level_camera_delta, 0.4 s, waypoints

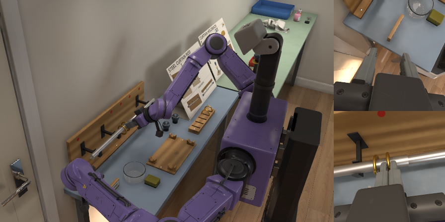R -125 908 1248, -68 64 35, 46 0 89, 5. L -215 899 880, 7 79 61, 99 0 -12, 45. Base. Camera 1073, 2 55 83, 100 -4 0

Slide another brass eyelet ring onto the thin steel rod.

R530497553500500500495 L500500500 B500500500
